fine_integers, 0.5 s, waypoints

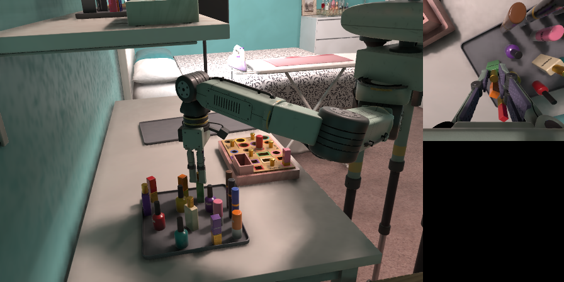R 697 -191 887, 0 0 -100, 69 72 0, 20. Base. Camera 1073 562 1344, -45 -80 -39, -86 50 -4
69654,-19105,88726,-11721,-29122,39,1994,0,0,0

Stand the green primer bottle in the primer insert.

69642,-19135,88747,-11721,-29125,45,801,-12,-21,-1
